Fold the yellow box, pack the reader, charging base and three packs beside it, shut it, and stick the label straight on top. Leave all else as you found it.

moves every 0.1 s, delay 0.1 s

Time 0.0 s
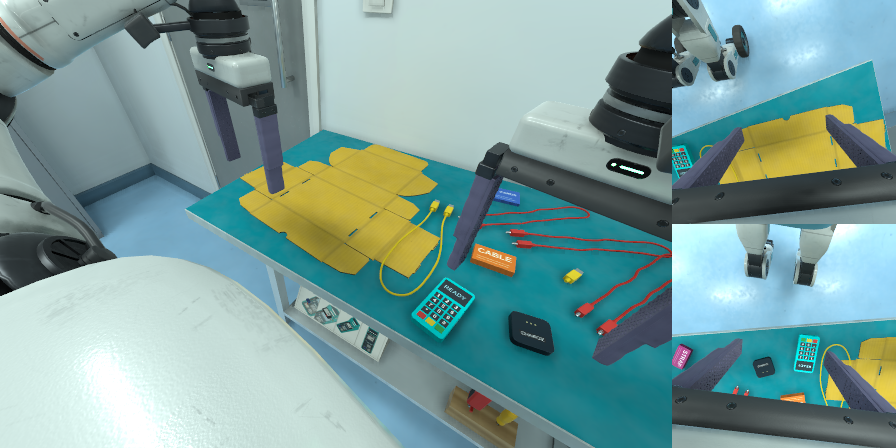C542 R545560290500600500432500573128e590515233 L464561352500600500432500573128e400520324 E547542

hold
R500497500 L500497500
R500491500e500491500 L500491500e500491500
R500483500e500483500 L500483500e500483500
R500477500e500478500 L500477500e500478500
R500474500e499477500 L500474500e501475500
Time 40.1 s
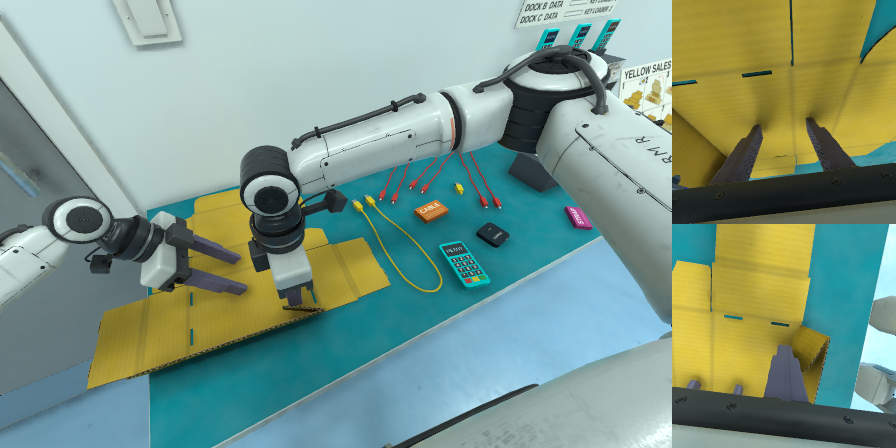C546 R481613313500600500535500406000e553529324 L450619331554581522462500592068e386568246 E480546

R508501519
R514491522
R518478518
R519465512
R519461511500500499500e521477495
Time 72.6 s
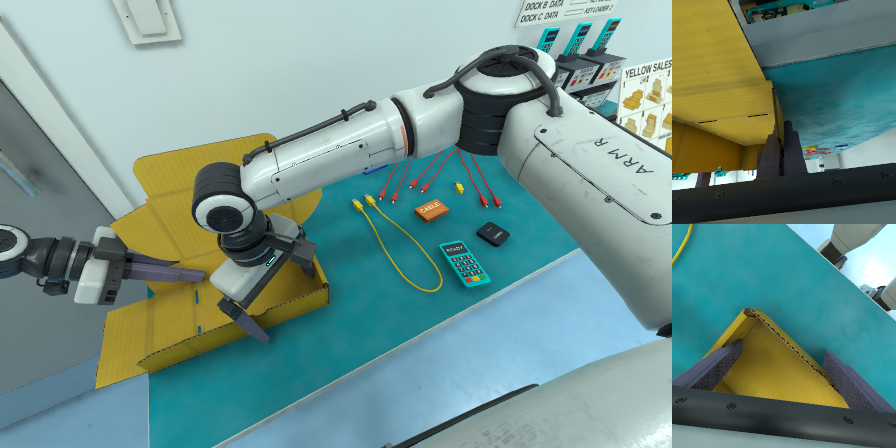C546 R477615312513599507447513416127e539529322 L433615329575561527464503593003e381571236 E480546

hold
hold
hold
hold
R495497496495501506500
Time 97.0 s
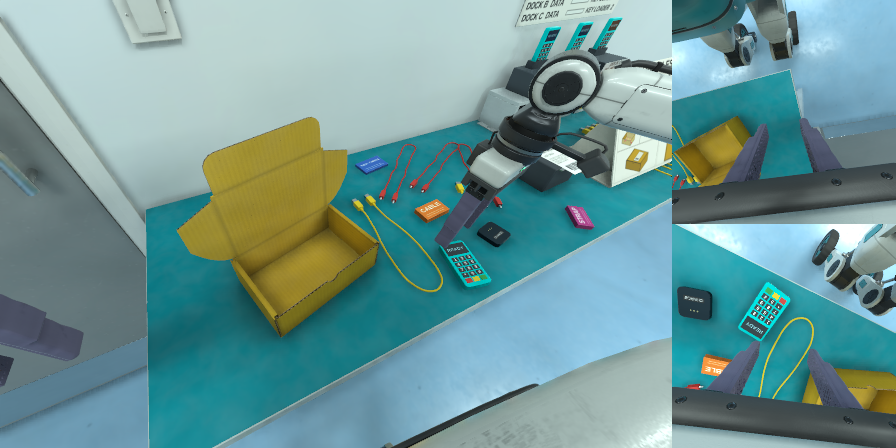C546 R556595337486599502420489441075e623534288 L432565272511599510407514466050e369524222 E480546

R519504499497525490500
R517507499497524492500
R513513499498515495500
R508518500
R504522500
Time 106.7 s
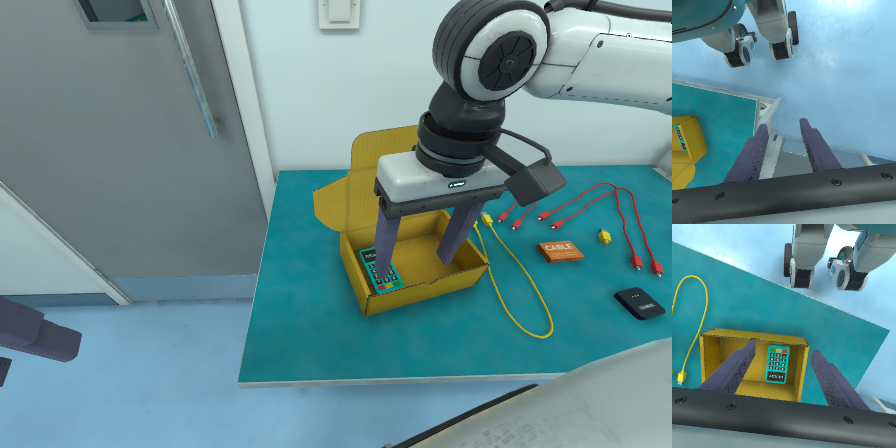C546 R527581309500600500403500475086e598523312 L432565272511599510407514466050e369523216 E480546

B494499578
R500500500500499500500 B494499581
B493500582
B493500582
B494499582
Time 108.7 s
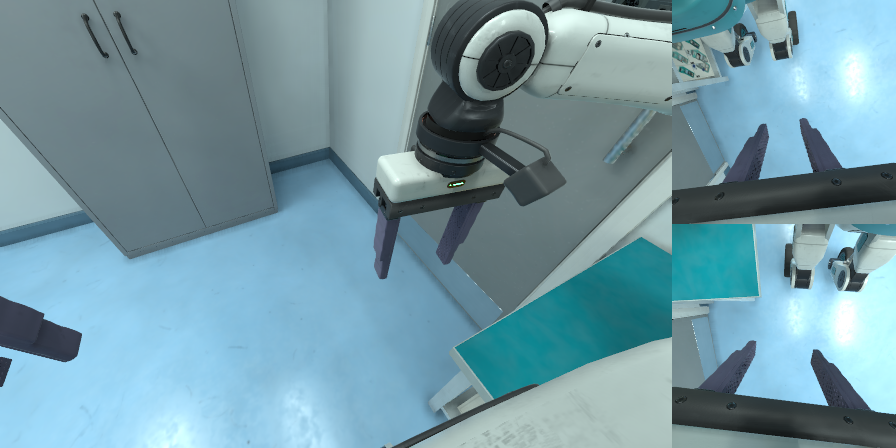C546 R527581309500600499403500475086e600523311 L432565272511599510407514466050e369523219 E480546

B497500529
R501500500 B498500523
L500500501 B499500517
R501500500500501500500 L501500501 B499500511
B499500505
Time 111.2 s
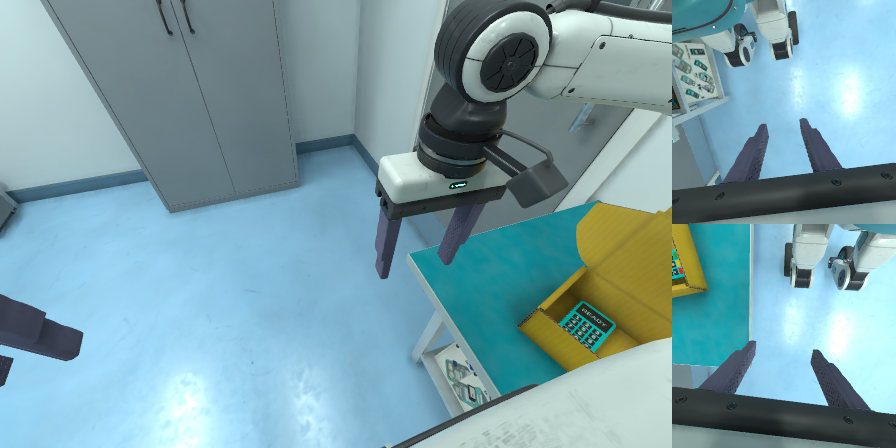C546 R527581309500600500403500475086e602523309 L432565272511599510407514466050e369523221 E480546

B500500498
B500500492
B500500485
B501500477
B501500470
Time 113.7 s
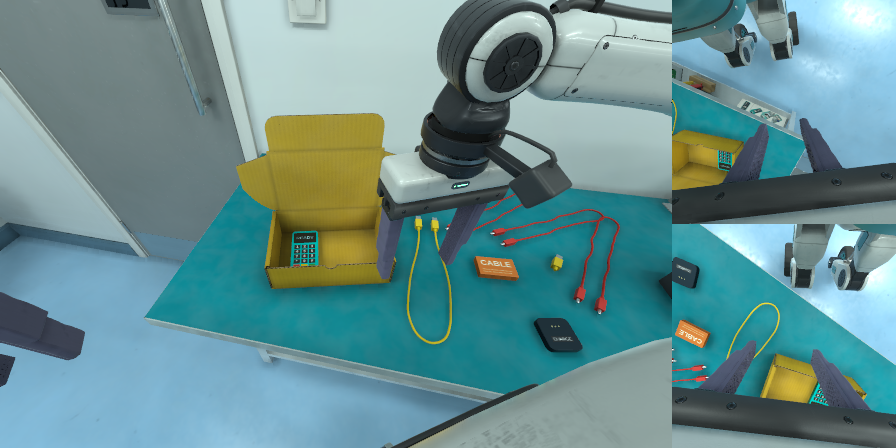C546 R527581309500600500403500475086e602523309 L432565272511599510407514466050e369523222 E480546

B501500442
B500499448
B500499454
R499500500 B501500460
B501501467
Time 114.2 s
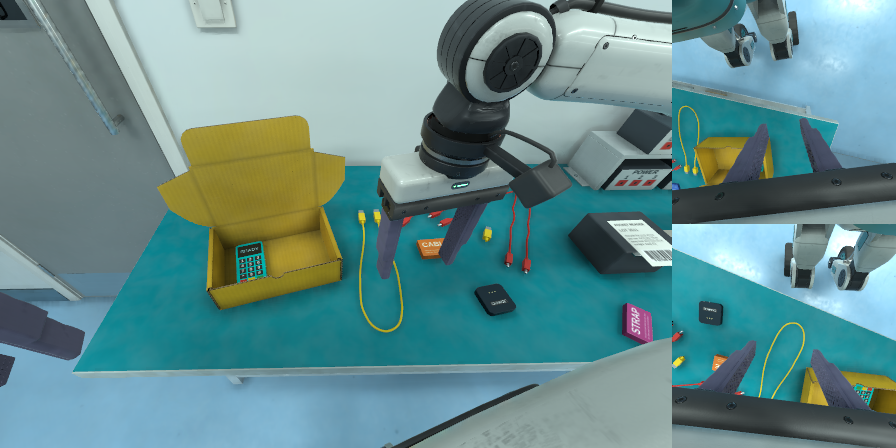C546 R527581309500600500403500475086e602523309 L432565272511599510407514466050e369523222 E480546

L499500500 B501500474
B500500481
B500500489
R499500500 L499500499
hold
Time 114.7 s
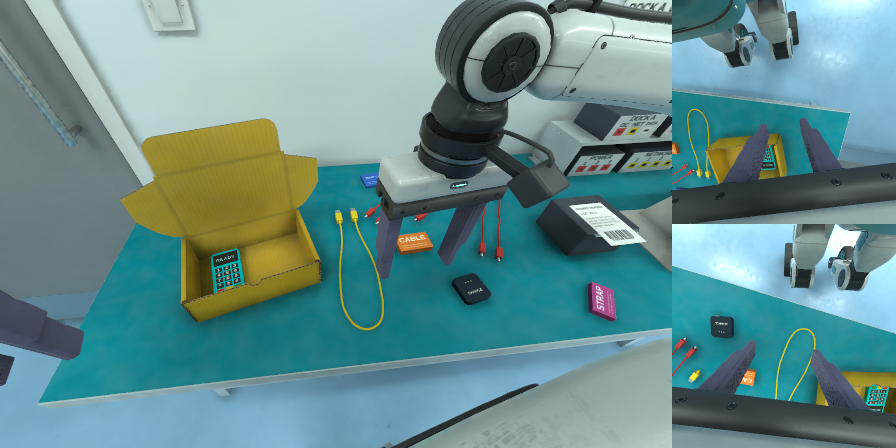C546 R527581309500600500403500475086e602523309 L432565272511599510407514466050e369523221 E480546

hold
hold
R519507506
R537513513
R545516515
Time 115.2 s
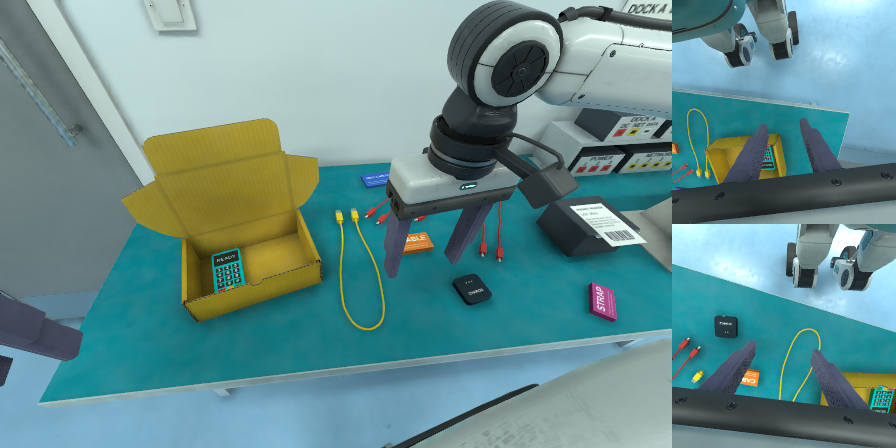C546 R535584312500600500403500475086e609526304 L432565272511599510407514466050e369523221 E480546

R544516514500499500500
R542515514
R541516514
R537518513501499499500
R531519511
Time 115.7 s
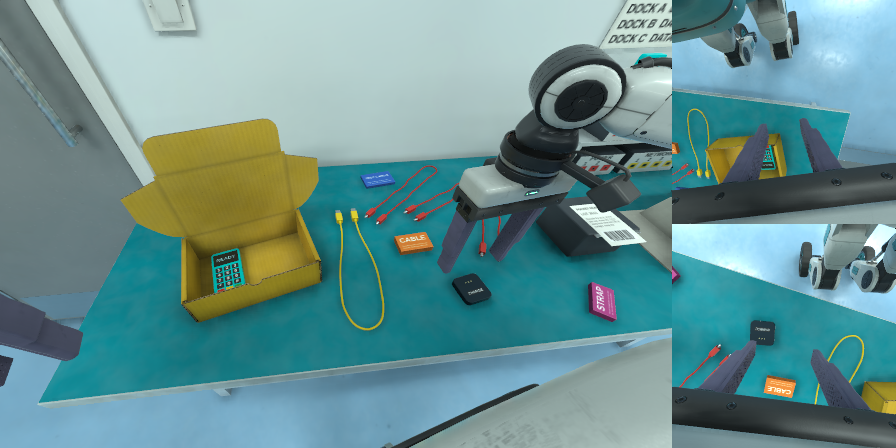C546 R558593320499600500403499474086e625534285 L432565272511599510407514466050e369523221 E480546

R522521508
R515523505
R509525503
R505524501
R501515501
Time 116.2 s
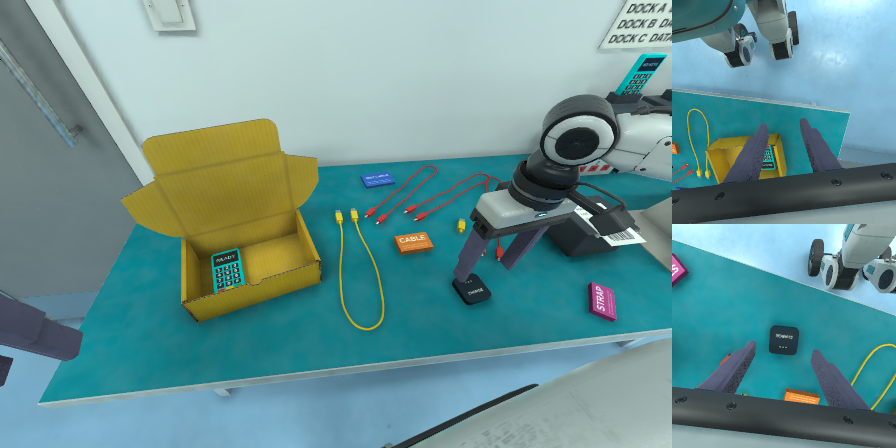C546 R566606322500600500404500474086e628536279 L432565272511599510407514466050e369523221 E480546

R500505500
hold
R500499500
hold
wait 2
R499499501
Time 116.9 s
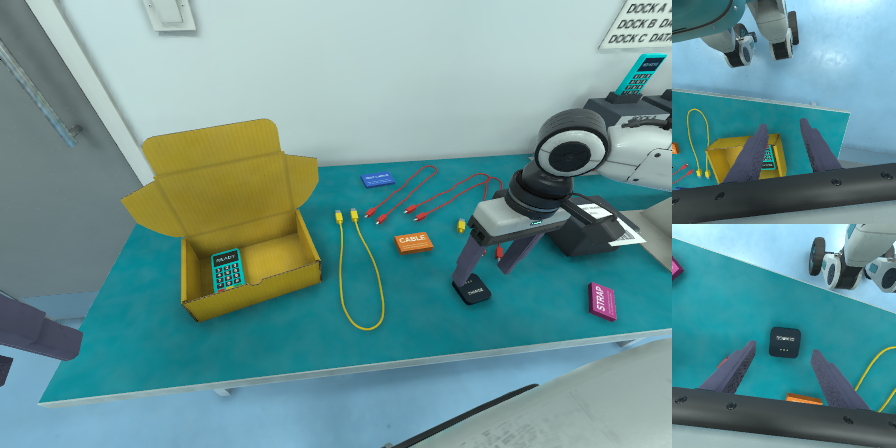C546 R566607322500600500404500474086e628536279 L432565272511599510407514466050e369523221 E480546

hold
R500500500
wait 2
R500519499
R499535498500499500500
R499530499
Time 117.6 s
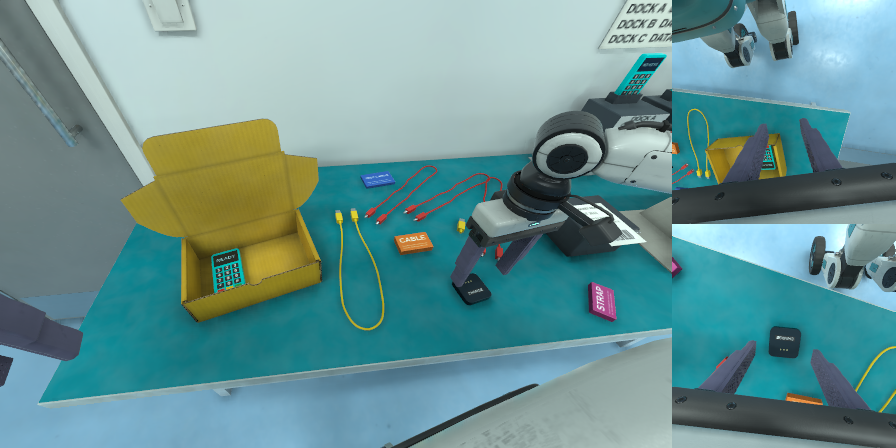C546 R566613322500600500404500473086e627537281 L432565272511599510407514466050e369523221 E480546

R500517500
R501508500
hold
hold
R500499500500500500460
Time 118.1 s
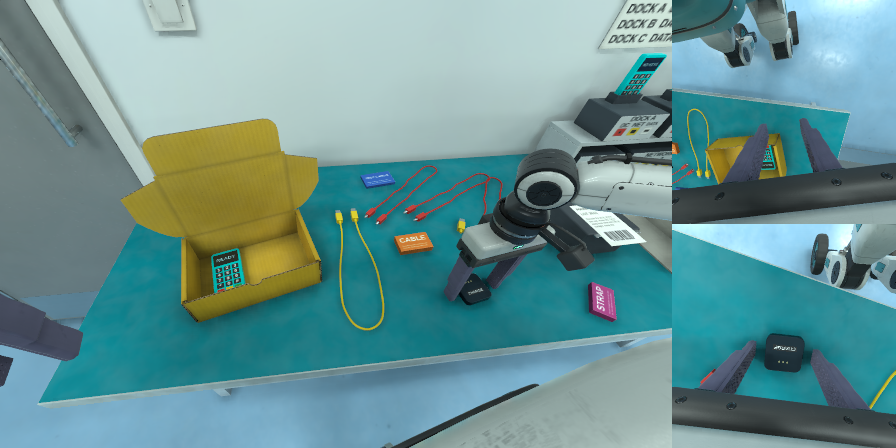C546 R566620322500600500404500473086e627537281 L432565272511599510407514466050e369523221 E480546

R499499500500500500460
R499500500500500500460
R500500500
hold
R500500500500500500472
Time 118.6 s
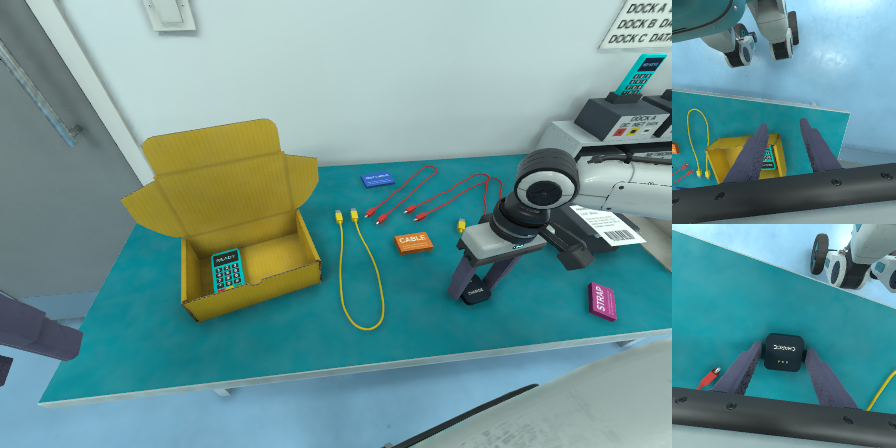C546 R566620322500600500404500473056e627537281 L432565272511599510407514466050e369523221 E480546

hold
hold
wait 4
R500483500
R500466500
R499461500
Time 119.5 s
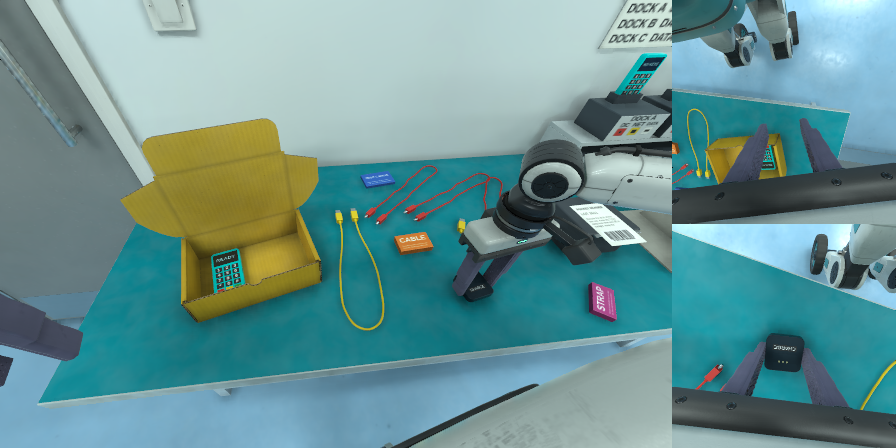C546 R566612322500600501404500473055e628536280 L432565272511599510407514466050e369523221 E480546

R496464500
R490468501
R483473503
R474480505e485491526 Le500500500
R465486507499499500500
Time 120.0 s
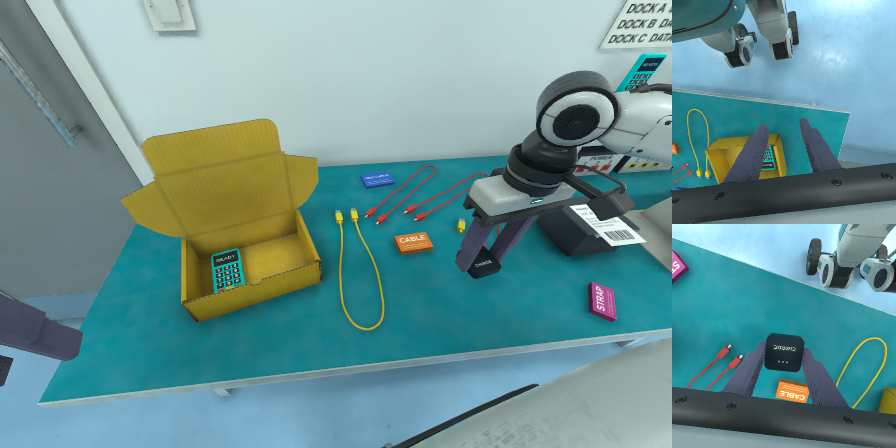C546 R558596323500600500404500473055e623534287 L432565272511599510407514466050e369523221 E480546

R456491508500498500500
R450497508
R446499509500499501500
R445499510500498501500
R445500510e453491532
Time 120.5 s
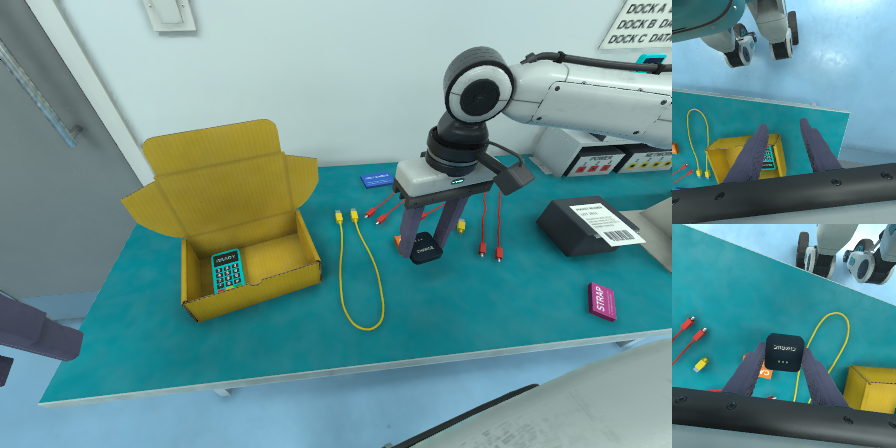C546 R530593328501600499405501470055e602530310 L432566272511599510407514466050e369523221 E480546

R444500510501499501500
R444499510501498501500
R445500510
R445500511501499501500
R445500510501498501500
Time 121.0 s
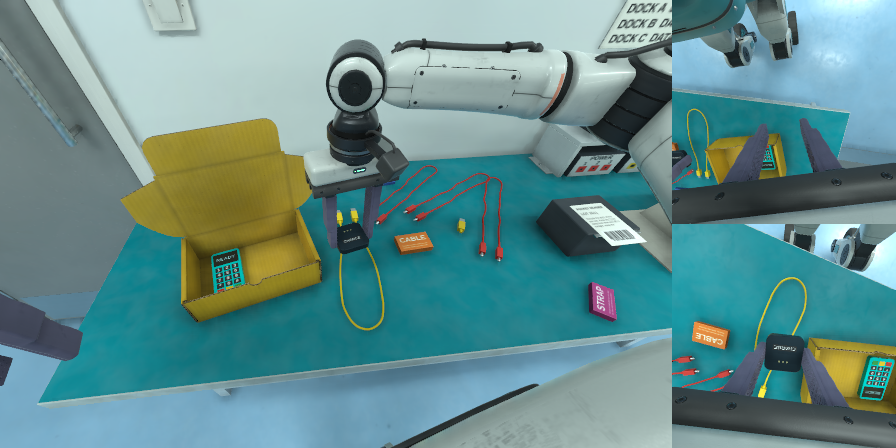C546 R499593333501600500405501467055e573527322 L432565272511599510407514466050e369523221 E480546

R446502510
R449504510501499501500e450499502
R455508509501498501500
R462514508
R471524507
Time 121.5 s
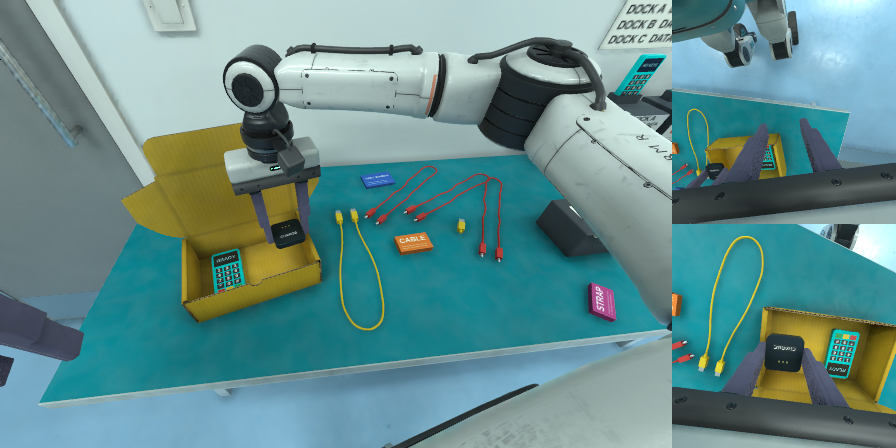C546 R473597338501600500406501465055e546529323 L432566272511599510407514466050e369523221 E480546

R480532505
R490540504
R496542503
R499532501e499515499
R500519501500500501514e499506500
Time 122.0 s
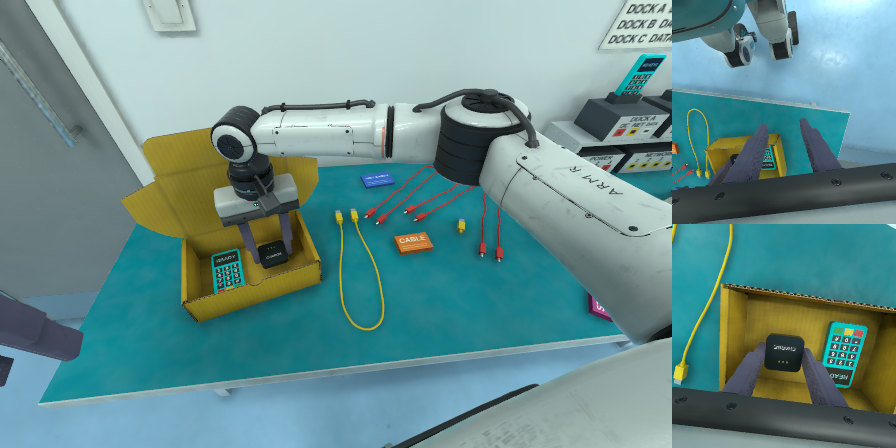C546 R466617339500600500406500465055e539540322 L432566272511599510407514466050e369523221 E480546

R500508501500500500512
hold
hold
R501500500
hold
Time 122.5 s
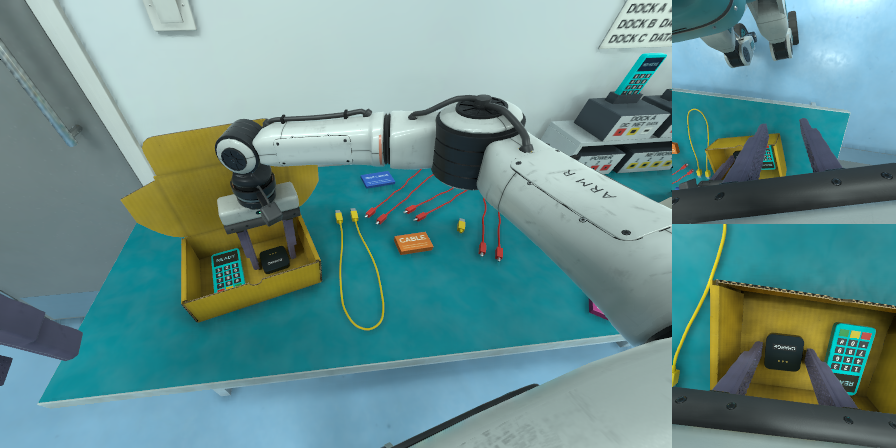C546 R466619339500600500407500465067e538540322 L432565272511599510407514466050e369523221 E480546

hold
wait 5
R500484499
R500468500
R502462501
R504465501
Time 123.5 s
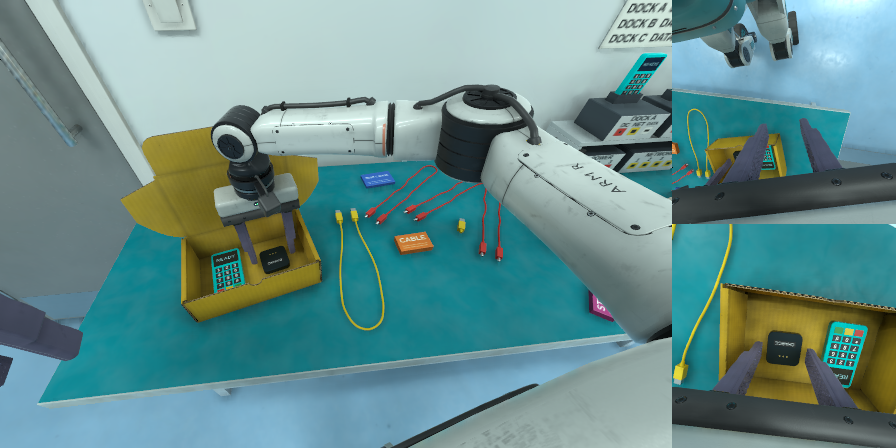C546 R467610339500600500406500465067e540535322 L432565272511599510407514466050e369523221 E480546

R509469502
R515474505500500500500
R525480509503500501500e529485503
R534487513506501502500
R541492516507501502500
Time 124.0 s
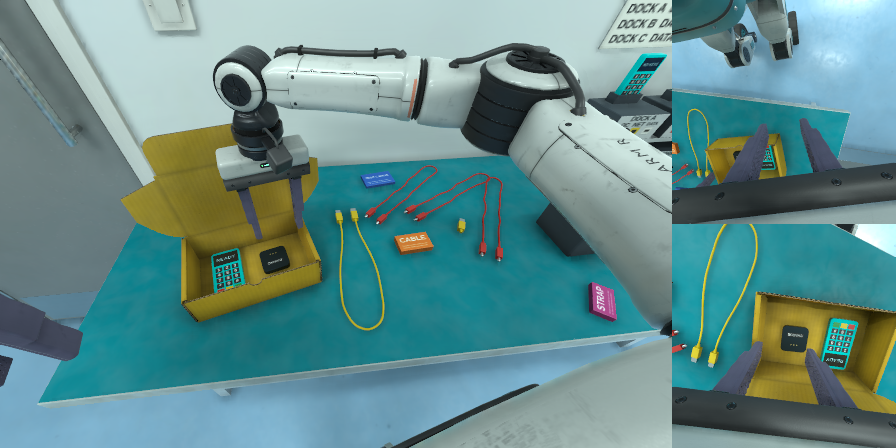C546 R476595343499600504406500465067e553527324 L432565272511599510407514466050e369523221 E480546

R546496519507501502500
R549499520507502502500
R549500522507502502500e552499491
R546500525507501502500
R541499528507501502540
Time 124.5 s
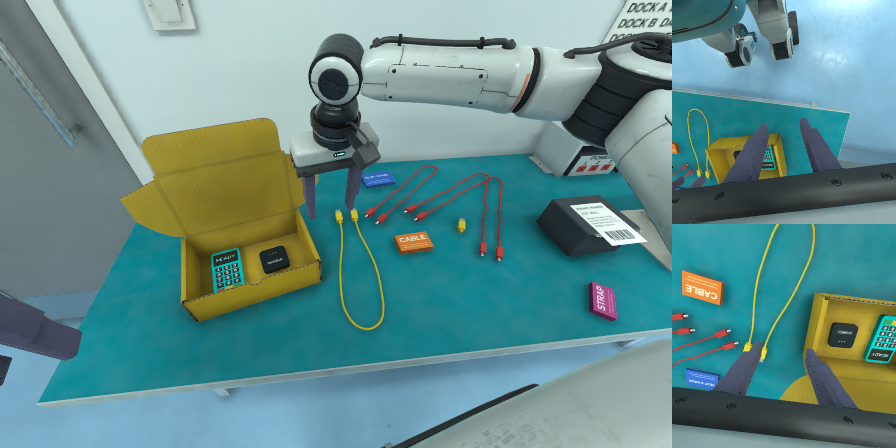C546 R502593354494598518405500468067e580527320 L432565272511599510407514466050e369523221 E480546

R534500534507501502540
R527500539507501502540
R522500544507502502540
R518500547507502502528e503502499
R515500549507501502500e500501500
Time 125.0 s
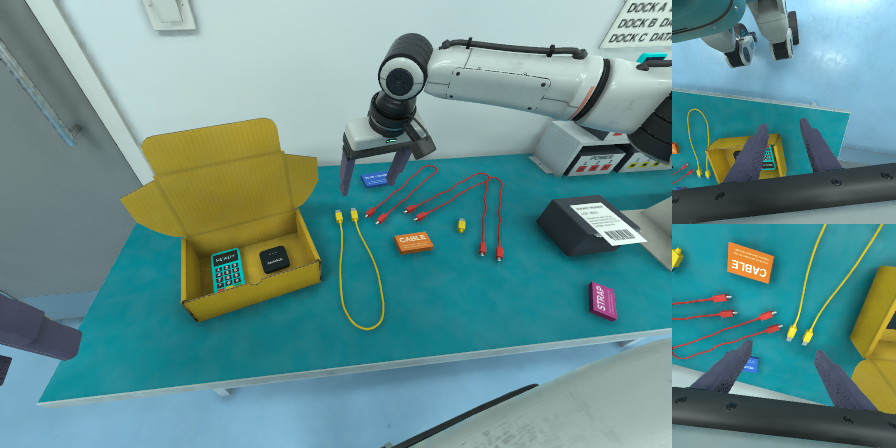C546 R518593375490595531405500470107e590530317 L432565272511599510407514466050e369523221 E480546

R514500549508501502500e495503503
R513501548508502502500e494504503
R512502547507501502500
R511505542507501502500
R509508536507501502500
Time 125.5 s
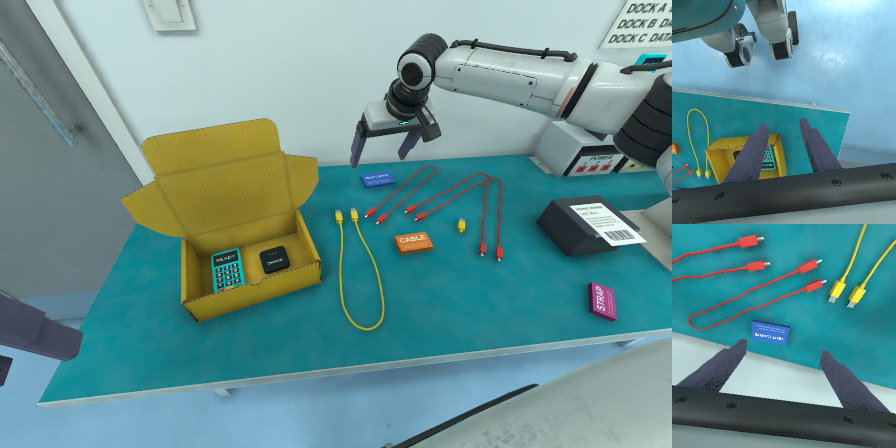C546 R526594401487589543404500472115e586533319 L432565272511599510407514466050e369523221 E480546

R507513526505501502500
R504517518
R502522510
R500523505
R500515502
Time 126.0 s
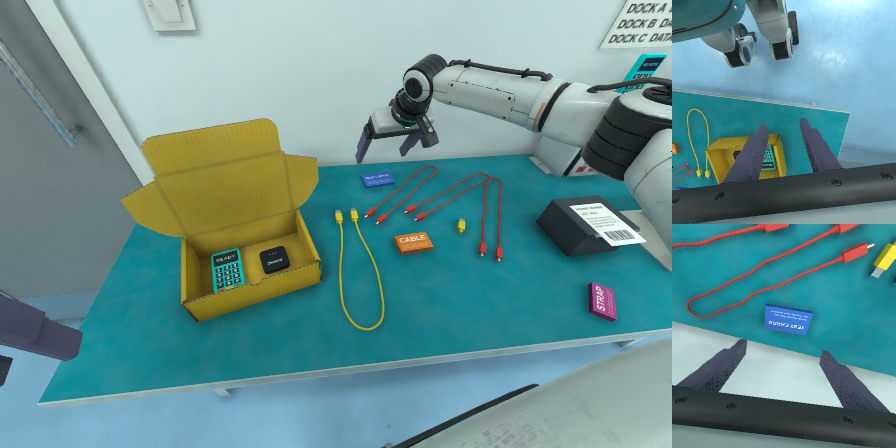C546 R529603412486587548404499473115e583539320 L432565272511599510407514466050e369523221 E480546

R500505500
hold
hold
R499518501500502499500
R498535501500504500500e491511502
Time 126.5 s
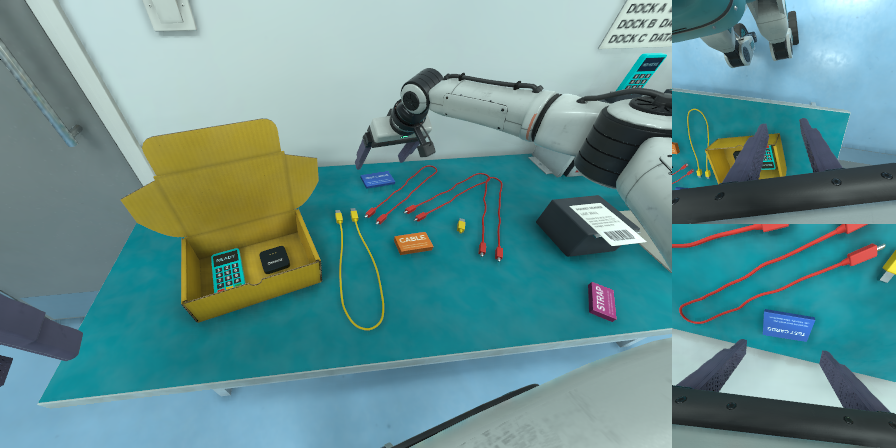C546 R529606413486587548404500473115e582540320 L432565272511599510407514466050e369523221 E480546

R498532500
R500517500
R500507500
hold
R500500500
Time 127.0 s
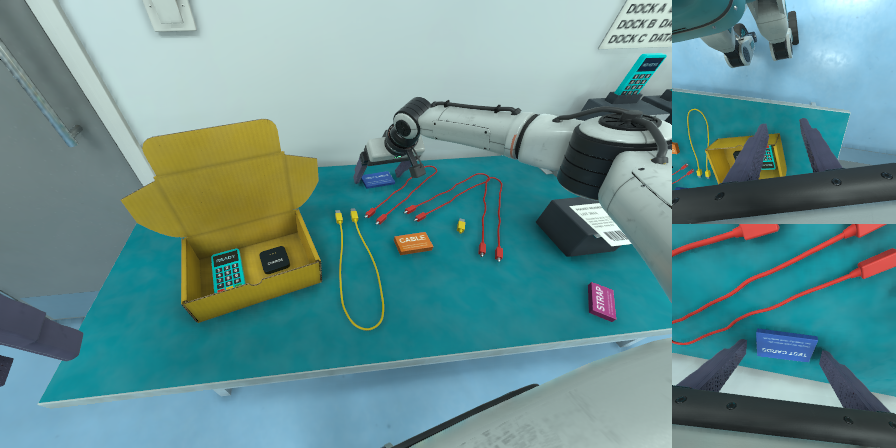C546 R528618413488587548403499476115e580544321 L432565272511599510407514466050e369523221 E480546

R500500500500500499460
R500500500500500499460
R500500500500500500460
hold
R500500500500500500465
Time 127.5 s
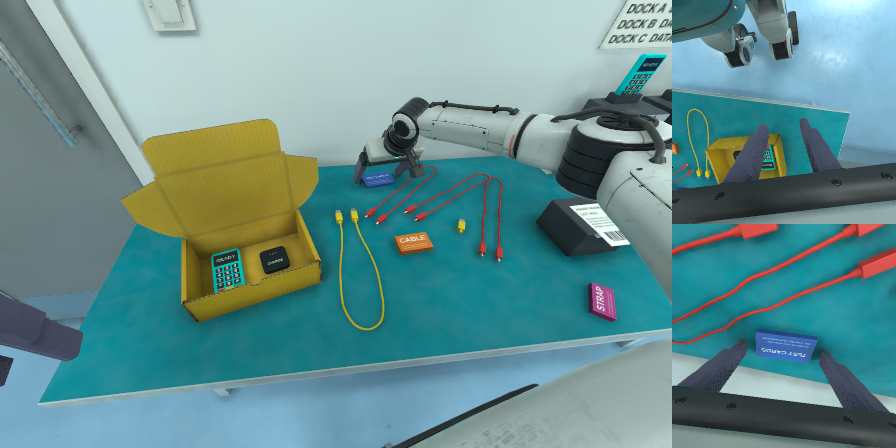C546 R529618413488587548403500476093e579544321 L432565272511599510407514466050e369523221 E480546

hold
hold
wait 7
R500483500
R500466499
R500460498
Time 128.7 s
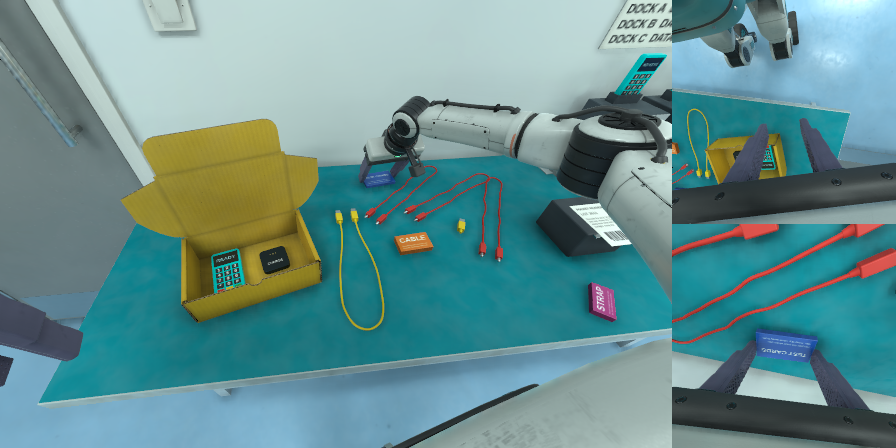C546 R528613413488587549403500476085e581541320 L432565272511599510407514466050e369523221 E480546

R499463497
R497467492
R496471486
R494477478e515486493
R491483470500499500500e516486493
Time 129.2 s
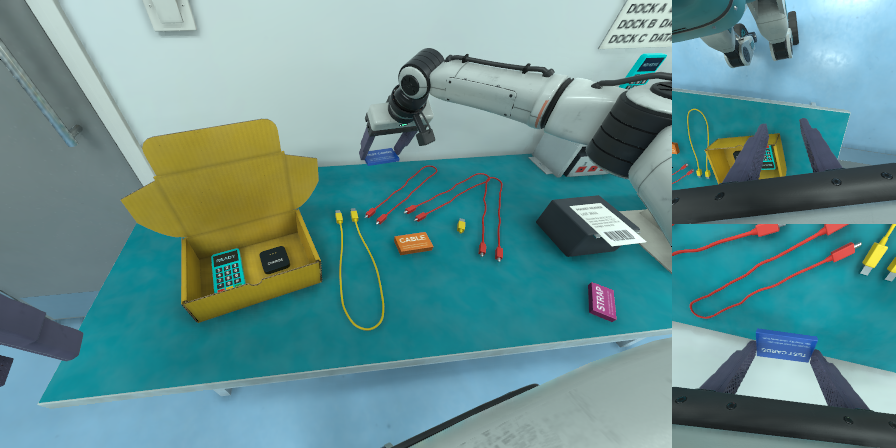C546 R527595408488586549403500476085e586533319 L432565272511599510407514466050e369523221 E480546

R488489462500498500500
R487493456499498500500
R487494453499498500500
R486495452499498500500
R484496453499498500500
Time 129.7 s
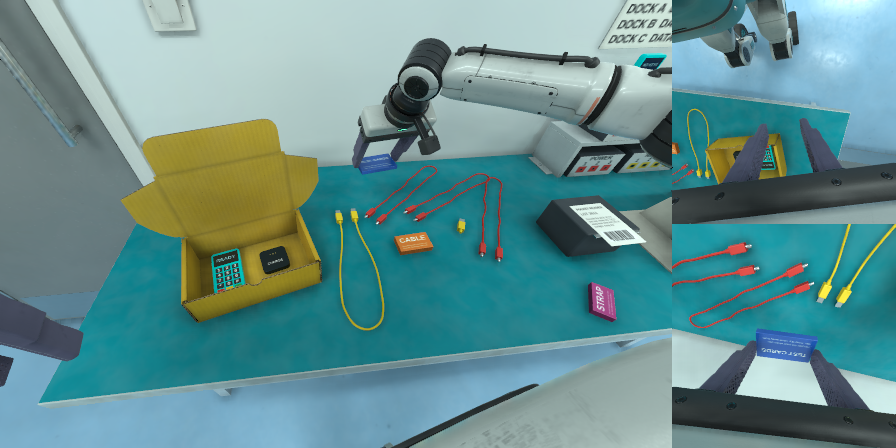C546 R520589385487586549404501473085e595530314 L432565272511599510407514466050e369523221 E480546

R482497454499498500500
R479497456499498500500e498495501
R474497459499498500500e490492505
R467498465499498500500
R461499470499498500500
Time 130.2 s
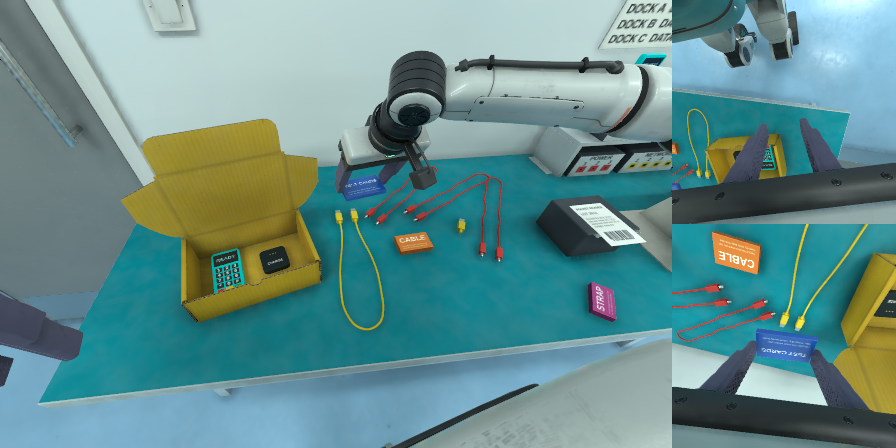C546 R508587361485586548405500470085e591527316 L432565272511599510407514466050e369523221 E480546

R455500474499498500500
R451500476500498500500e456494514
R450501479500498501500
R452502481500498501500
R457506483500497500500
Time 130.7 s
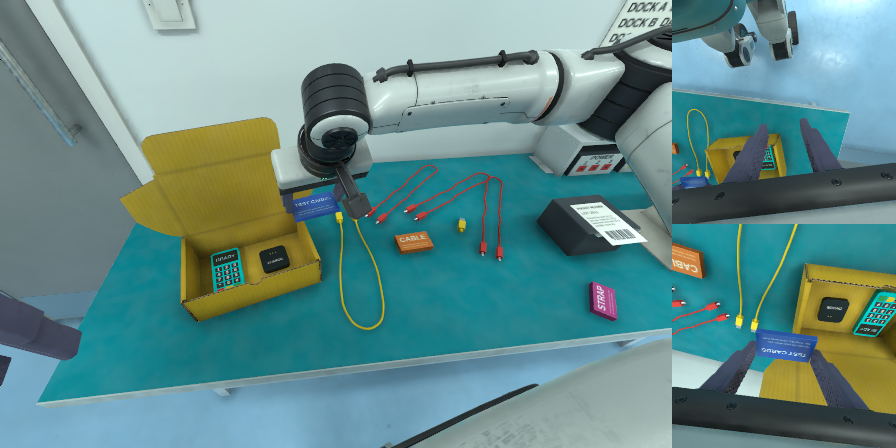C546 R483587347483587547406500467085e566525323 L432565272511599510407514466050e369523221 E480546

R463511485
R472517489500499501500
R482523493e480508500
R490528496
R495533498
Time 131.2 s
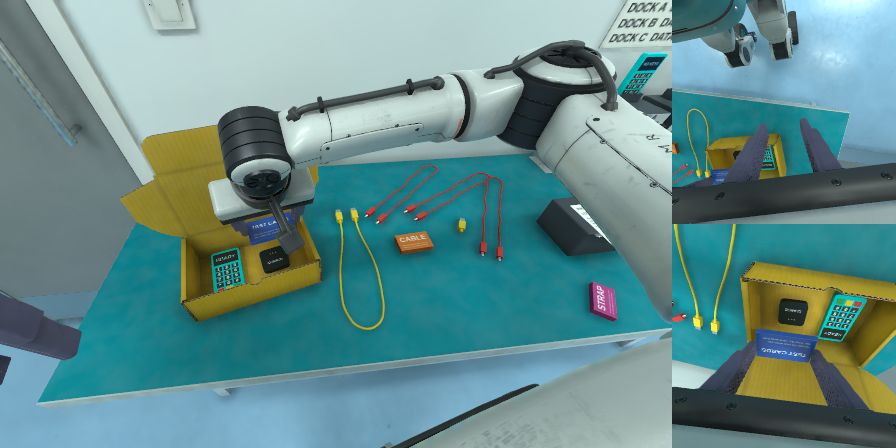C546 R467596341483587547406500465085e552530324 L432565272511599510407514466050e369523221 E480546

R498536499
R500534500
R500526500
R500516499500500500514
R500508499500500500510
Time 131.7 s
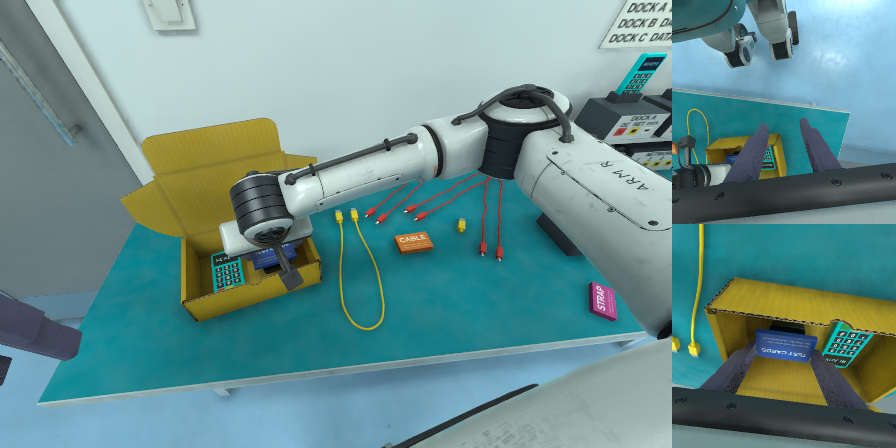C546 R466613341482587547406500465085e550539324 L432565272511599510407514466050e369523221 E480546

hold
hold
hold
hold
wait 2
R500482500e502486501
